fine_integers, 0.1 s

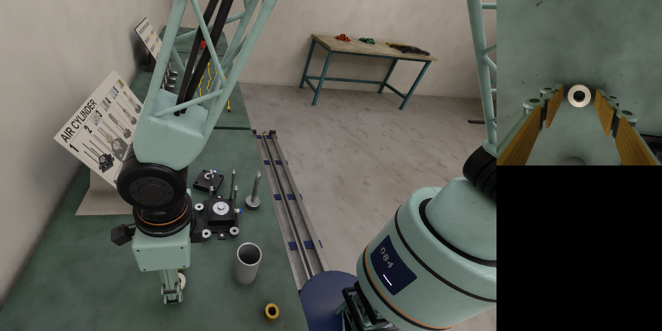R 723 0 866, 0 0 -100, 0 -100 0, 60. Camera 660 254 1433, -19 -74 -64, -98 14 12
72260,-43,86643,-31406,-33,2,6022

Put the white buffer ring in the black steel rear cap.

72271,-44,86726,-31404,-33,-16,3117
